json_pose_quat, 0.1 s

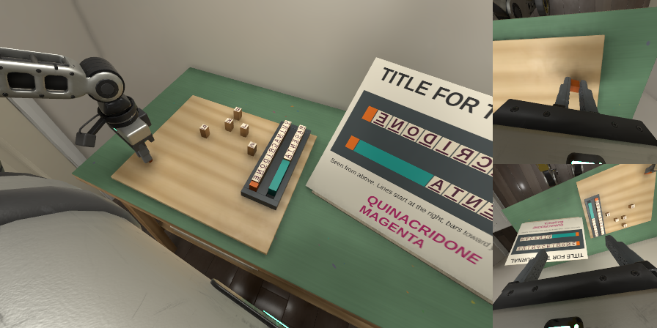R 402 28 463, 0 0 -100, 0 100 0, 110. L 280 446 42, 0 0 -100, 18 98 0, 17. Base. Head 32 53. Camera 103 39 493, 51 31 -80, 52 -85 0
{"right": {"position": [0.402, 0.028, 0.463], "rotation": [0.000, 0.000, -1.000, 0.000], "gripper": 0.110}, "left": {"position": [0.280, 0.446, 0.042], "rotation": [0.000, -0.092, -0.996, 0.002], "gripper": 0.017}, "base": [0.000, 0.000, 0.000], "head": [0.550, 0.932]}

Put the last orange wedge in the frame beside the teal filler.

{"left": {"position": [0.280, 0.446, 0.049], "gripper": 0.010}, "head": [0.550, 0.930]}
